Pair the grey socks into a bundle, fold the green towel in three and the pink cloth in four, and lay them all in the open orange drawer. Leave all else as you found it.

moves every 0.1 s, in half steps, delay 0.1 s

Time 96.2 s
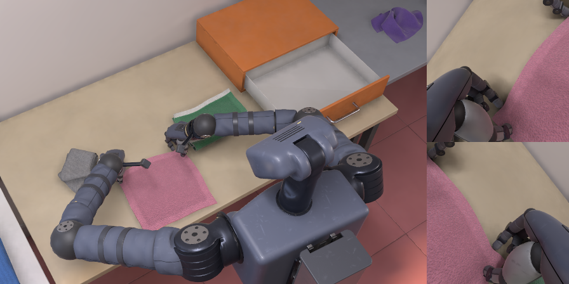C554 R487903532501600499419502559016t514522625i516562625m506544574r490540566l479539560e586842516 L443903507500600498510498401016t514478625i515438625m506456574r490460566l478461560e427828410

Ri500496500 Li501505500
Ri501495500
Ri501495500 Li500505500
Ri501495500 Li500505500
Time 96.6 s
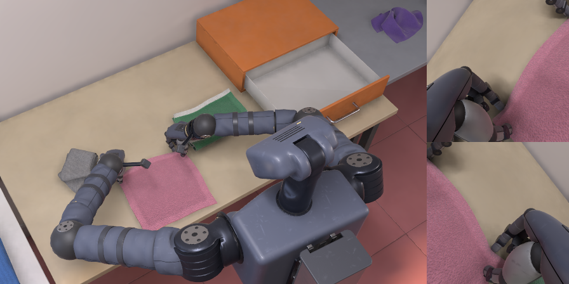C554 R487903532501600499419502559014t514522624i516558626m506544574r490540566l479539560e586842516 L443903507500600498510498401014t514478625i516442625m506456574r490460566l478461560e427828410

Ri500495500 Li500505500
Ri500495500 Li501505500
Ri501494499 Li501506499
Ri501494498 Li501506499
